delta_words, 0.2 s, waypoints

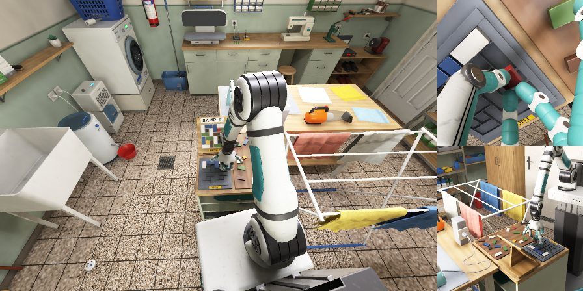R 48 819 505, 1 100 0, -4 0 -100, 12, tips 0 -13 146, 92 -30 143, 8 12 146, -8 12 147, -97 -32 142. Base. Camera 885, 0 78 63, 100 0 0

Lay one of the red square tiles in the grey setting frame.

R left 27 down 6 away 20 ccw 4 close 12t500510494i498500501m493491494r507491494l501501501 B501500500
